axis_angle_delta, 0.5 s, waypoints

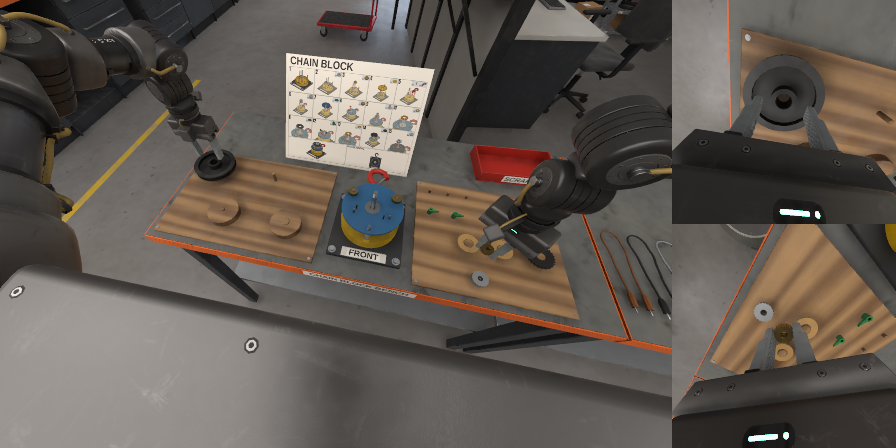R 403 -273 115, 1 0 -100, 66 75 0, 24. L 599 506 75, 0 0 -100, -3 -100 0, 58. Base. Camera 117 13 589, 51 10 -86, 19 -98 0

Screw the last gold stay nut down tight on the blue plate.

right position: 0.9 18.7 2.0; rotation: 0.00 0.01 1.00 31.3; gripper: 1.4
left position: 0.0 0.0 0.0
base: 0.0 0.0 0.0
